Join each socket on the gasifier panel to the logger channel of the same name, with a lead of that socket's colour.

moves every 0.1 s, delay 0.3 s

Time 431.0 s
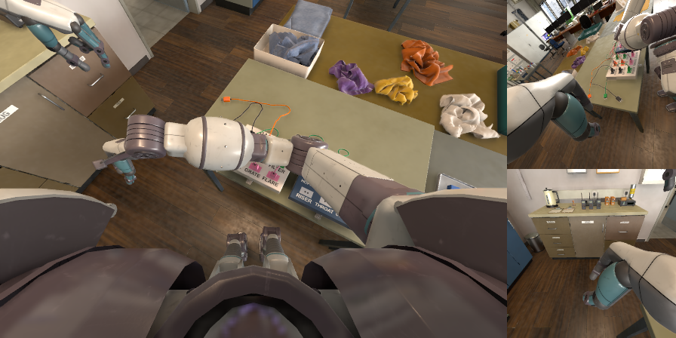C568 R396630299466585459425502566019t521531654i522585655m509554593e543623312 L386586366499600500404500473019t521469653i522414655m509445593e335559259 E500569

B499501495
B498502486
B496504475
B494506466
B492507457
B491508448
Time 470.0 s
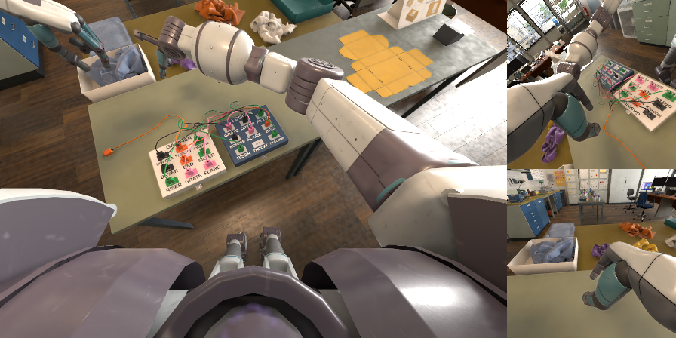C568 R404630417448585491486502599019t522531653i522586655m508554593e539582341 L386586366499600500404499473019t521469653i522414655m509445593e335559259 E500569

B499499504
B498497514
B496494529
B495491544
B493489556
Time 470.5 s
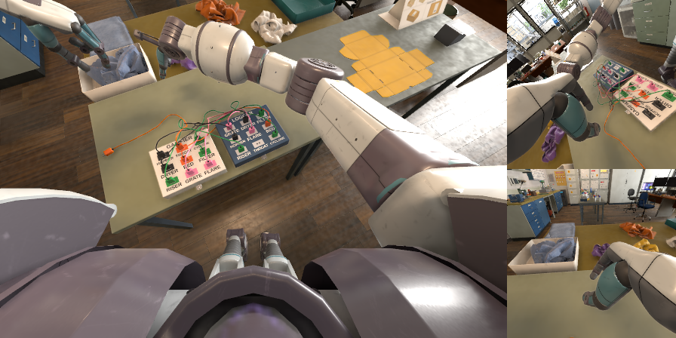C568 R404630417448585491486502599019t522531653i522586655m508554593e539582341 L387586366499600500404499473019t521469653i522414655m509445593e335559259 E500569

B492487565
B491486570
B491485570
B492486567
B493487561
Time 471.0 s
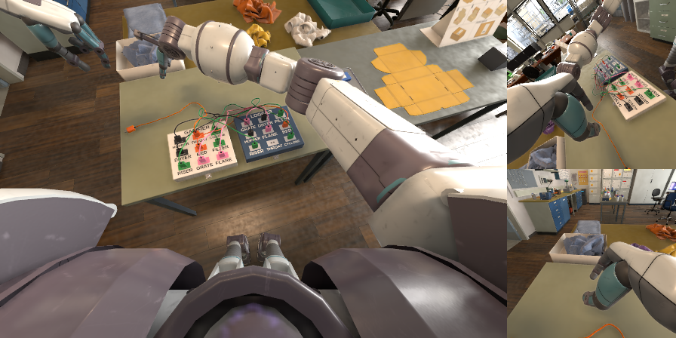C568 R404630417448585491486502599019t522531653i522586655m508554593e541582340 L387586366500600500404500473019t521469653i522414655m509445593e336559264 E500569

B494490552
B495492539
B497495524
hold
hold
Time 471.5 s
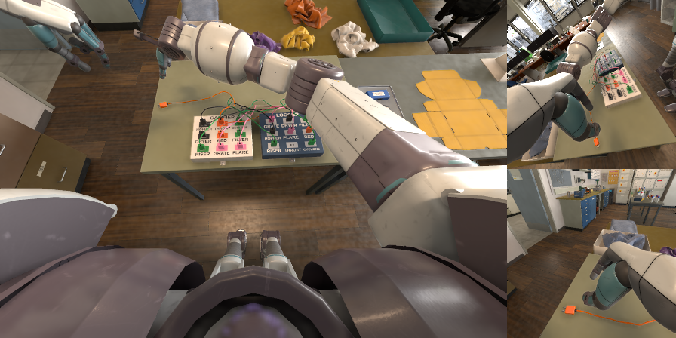C568 R404629417448585492486501599019t522531653i522586655m508554593e540582341 L386586366500600500404500473019t521469653i522414655m509445593e335559262 E500569

hold
hold
hold
hold
hold
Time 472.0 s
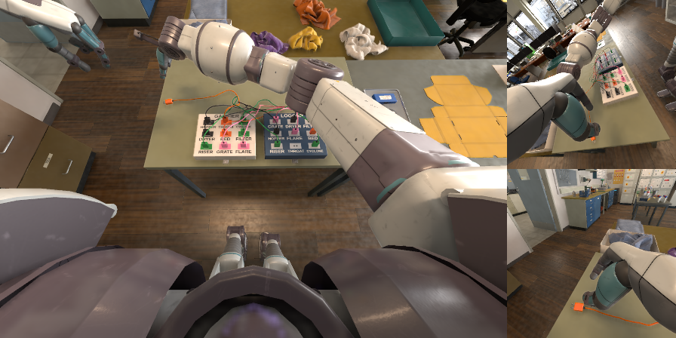C568 R404630417448585491486502599019t522531653i522586655m508554593e539582340 L387586366500600500404500473019t521469653i522414655m509445593e335559258 E500569

hold
hold
hold
R500508500e500496502
R500517499e500492503
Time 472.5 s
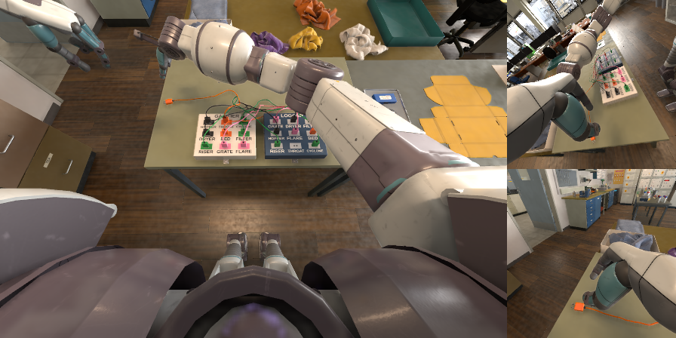C568 R404630417448585492486501599019t522531653i522586655m508554593e539582341 L387586366499600500404499473019t521469653i522414655m509445593e335559259 E500569

R501529500e499492503
R501538501e495500499
R501544500e492513494
R500543500e490519491
R500538500e490517491
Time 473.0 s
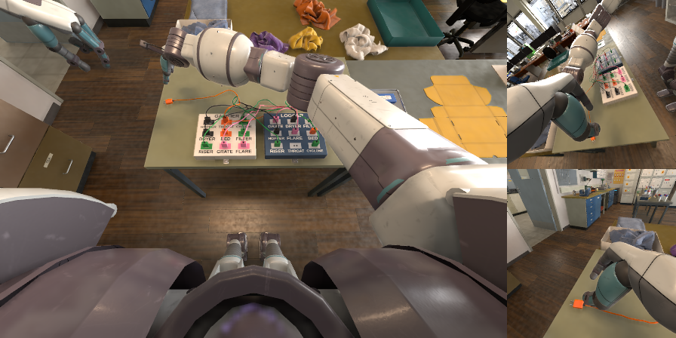C568 R404639417448585492486501599019t522531653i522586655m508554593e539580342 L386586367499600500404499473019t521469653i522414655m509445593e335559259 E500569

R500532500e490514492
R500522500
R500514499
R500506500
R500502500
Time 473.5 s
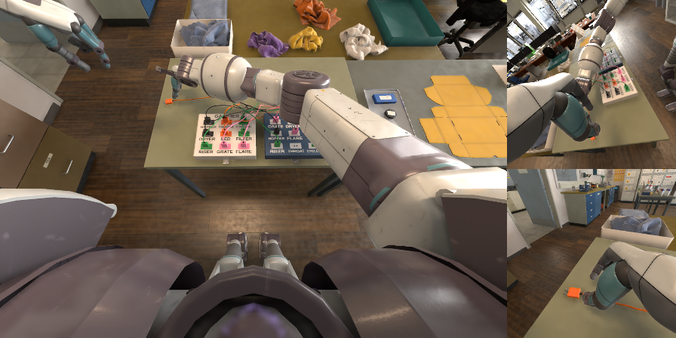C568 R404659417448585491486502599019t522531653i522586655m508554593e534587338 L387586366499600500404499473019t521469653i522414655m509445593e335559259 E500569

hold
hold
hold
R494503499500498501500
R487506497499496503500
R481512495499495504500
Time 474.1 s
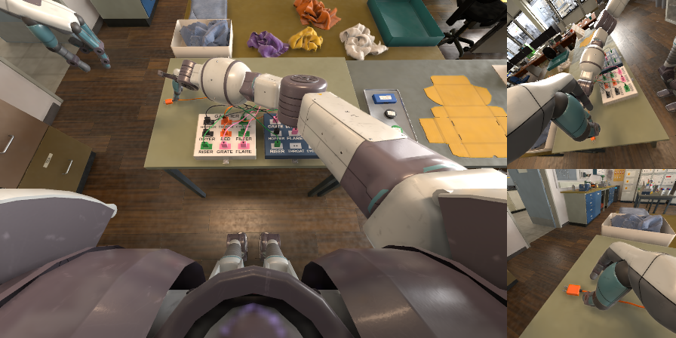C568 R404662417448585492486501599019t522531653i522586655m508554593e533589336 L387586366499600500404499473019t521469653i522414655m509445593e335559259 E500569

R480515495499495504500
R486514496499495503500
R494509499499496503500
R499505501
hold
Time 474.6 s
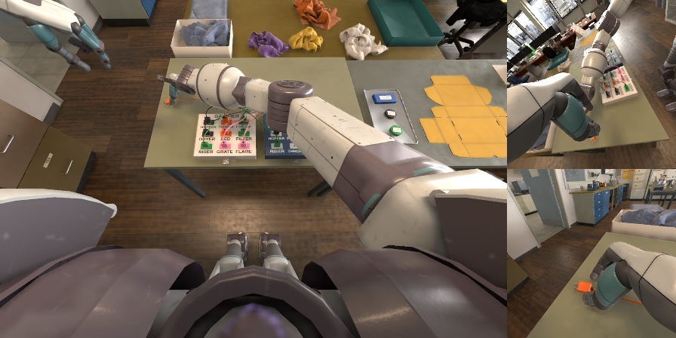C568 R397667415444582487479502598019t522531653i522586655m508554593e525591334 L387586366499600500404499473019t521469653i522414655m509445593e335559259 E500569

R500502500
R500502500500500500500
hold
hold
hold
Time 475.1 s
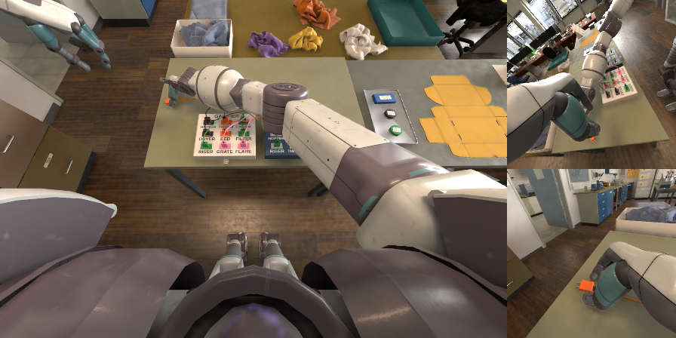C568 R395669414442580484476502597019t522531653i523586655m508554593e521592332 L386586366499600500404499473019t521469653i522414655m509445593e335559259 E500569

Rt499503500i500497500
Rt499505500i500496500
Ri500495500
Rt499505500i500495500
R500503500t499505500i500495500
Rt499505500i501495500
R500502500t499506499i501495500
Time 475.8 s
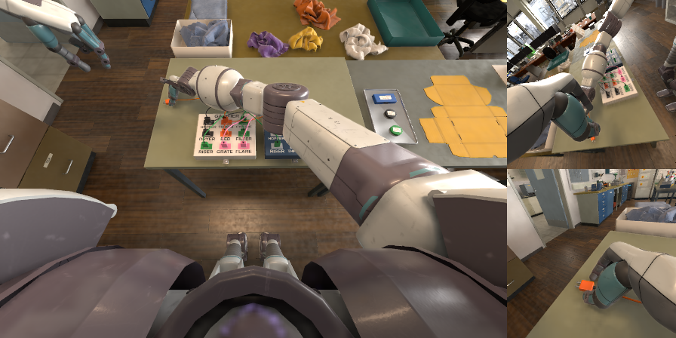C568 R395669414442580484476502597014t522534653i523583655m508554593e522592332 L387586366499600500404499473019t521469653i522414655m509445593e335559259 E500569

Rt499505499i501496499m500500499
Rt499510497i501491497m500500497
R500503501t500515495i502486495m500499496
Rt500516495i502486496m500500496
Rt500517495i502486496m500500496
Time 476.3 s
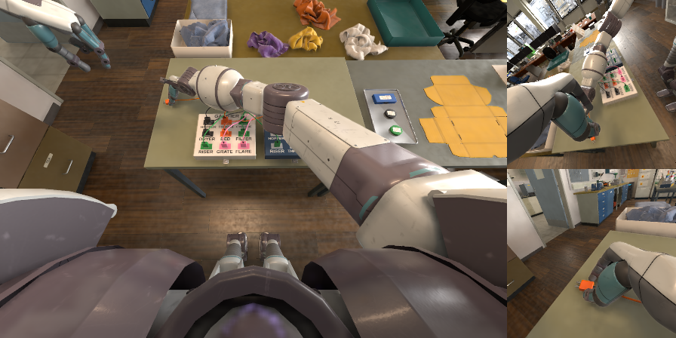C568 R395669414442580484476502597009t523537654i524579655m508554593e522592332 L386586366499600500404499473019t521469653i522414655m509445593e335559259 E500569

Rm500500496
Rm500500496
Rm500500496
R500495501501499498500
R500486502502496495500m500500496
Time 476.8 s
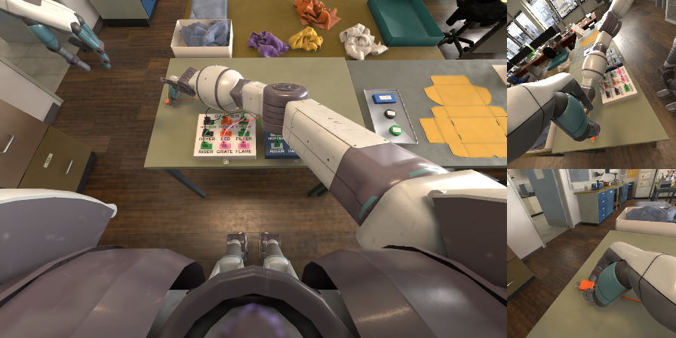C568 R395669414442580484476502597008t523537653i524577655m508554586e521592332 L386586366499600500404499473019t521469653i522414655m509445593e335559259 E500569

R500471504503493493500t501514497i502488497
R501458503503492491500t502512497i502489497m500501497
R502449502503492490500t501510497i501490497e507464518
R503445502503491490500t502511497i501488497m500501499e507460518
R510449499503491490500t502513496i502487496e515464517
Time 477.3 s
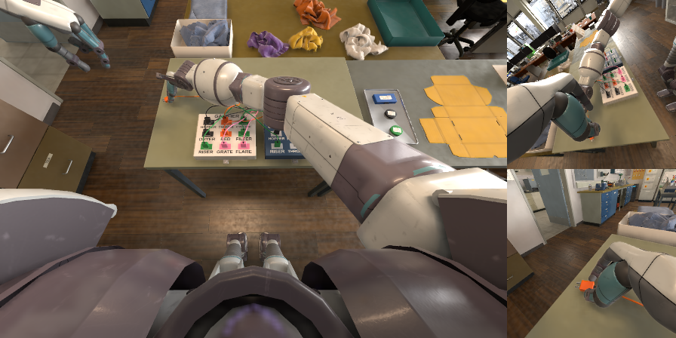C568 R396665415447583483472502596008t521538653i524578655m509554581e522587335 L387586366499600500404499473019t521469653i522414655m509445593e335559259 E500569

R522458492503491490500t502515496i502486496e528470516
R533471487504491491500t502516496i502485496e540476515
R541483483504491491500e545481512
R545495479504491491500i502485495e546487509
R545497479504490491500e546487506
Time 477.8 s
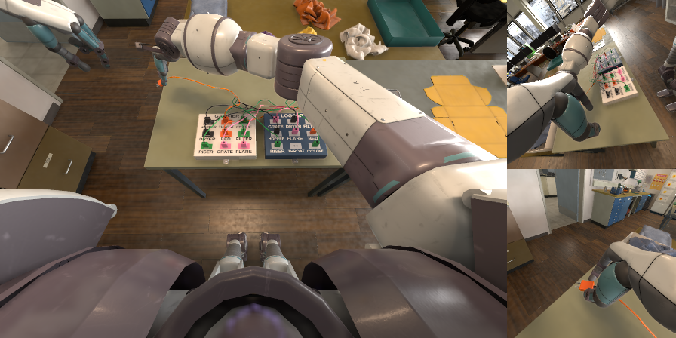C568 R400638415465592483458501591008t522538653i524578655m509556579e531569344 L387586366500600500404500473019t521469653i522414655m509445593e335559259 E500569

R544497479504490491500e543486504
R543498478505491491500e542486502
R543499477505491492500e541486500
R544499477505491492500e541486499
R545498477505491492500e540485497
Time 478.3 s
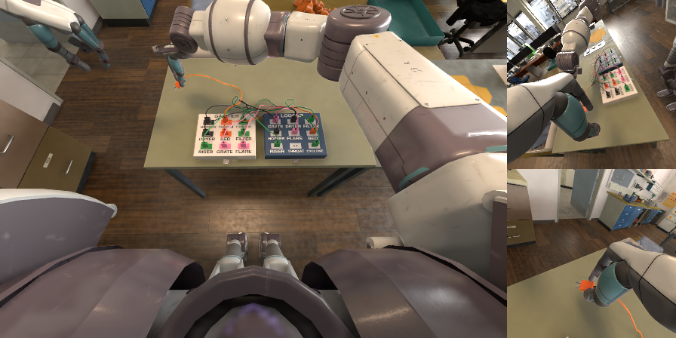C568 R424631405485598489442500581008t522538653i523578655m509556579e555560349 L386586366500600500404500473019t521469653i522414655m509445593e335559259 E500569

R545500476505491492500e539486496
R544498477506491492500e539485494
R544499476506491492500e539487492
R544499475507491493500e539488491
R544499475507491493500e539488489
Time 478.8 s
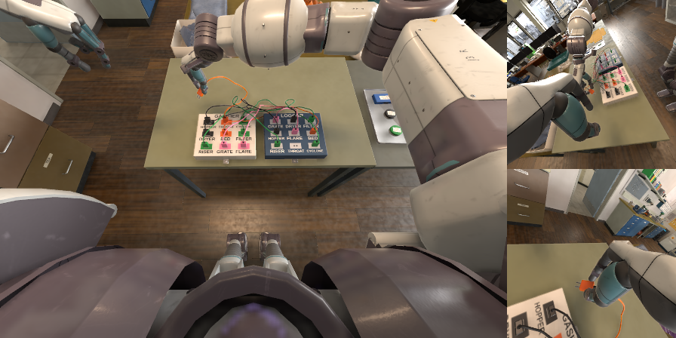C568 R446630394499600499430500572008t522538653i523578655m509556579e578553348 L387586366500600500404500473019t521469653i522414655m509445593e335559259 E500569

R545500474507491493500e539489487
R545499475507491494500t503516496e540489484
R546501475507491494500e541491481
R546500476508491494500e541492479
R546499477508492495500e541493477
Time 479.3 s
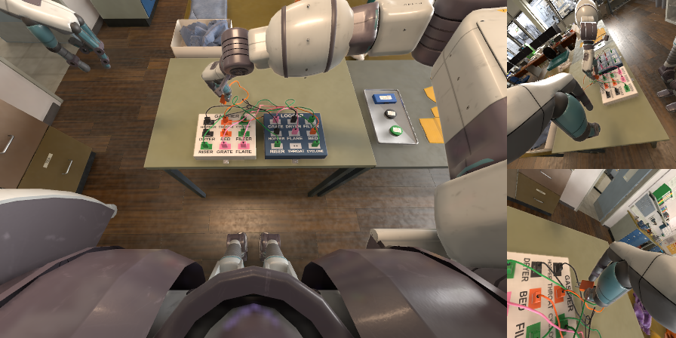C568 R473628381512598517418500558008t522538653i523578655m509556579e599546343 L387586366500600500404500473019t521469653i522414655m509445593e335559259 E500569

R546501477508492495500e542495474
R546501477508491495500e543496470
R546500477508491496500e544496465
R547501477508491496500e544498461
R547500477509492496500e545499456
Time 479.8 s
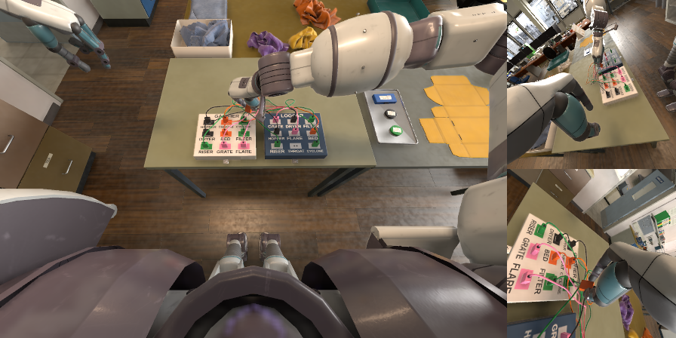C568 R498628369517592534410500544008t522538653i523578655m509556579e623543331 L387586366500600500404500473019t521469653i522414655m509445593e335559259 E500569

R547501477509492497500t503514496i502487496e544500450
R547501477509491497500t502513497i501489497e544499444
R548502476509491497500t502511497i501490497e543500437
R547503475509492498500t501509498i501492498e540501431
R541513476510492498500t501508498i501493498e532506435
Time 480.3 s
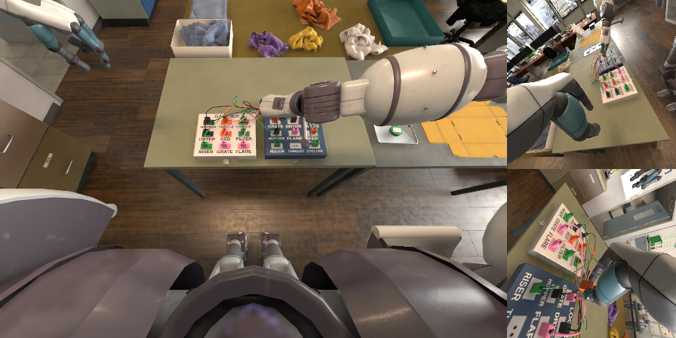C568 R521628359516585551404500530008t523538653i523578655m509556579e648542307 L387586366500600500404500473019t521469653i522414655m509445593e335559259 E500569

R531529479510491499500t501507498i501494498
R519540483510491499500
R507542485510492499500
R501534488509493499500
R500522491507494500500t501508498i501492498
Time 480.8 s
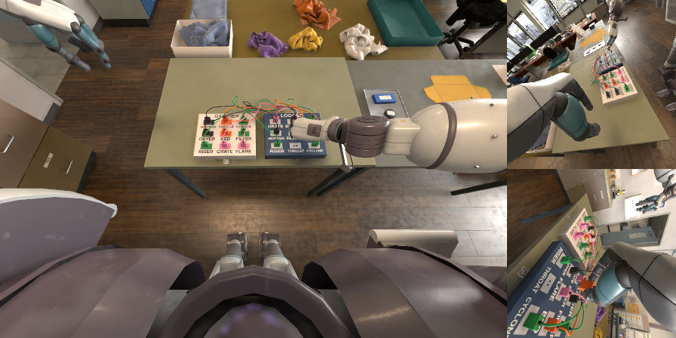C568 R547634346508571570401500511009t523538654i523578655m509556579e667546275 L386586367500600500404500473019t521469653i522414655m509445593e335559259 E500569

R500511494505495500500t501507499i501493499
R500505497
R500502499
hold
hold
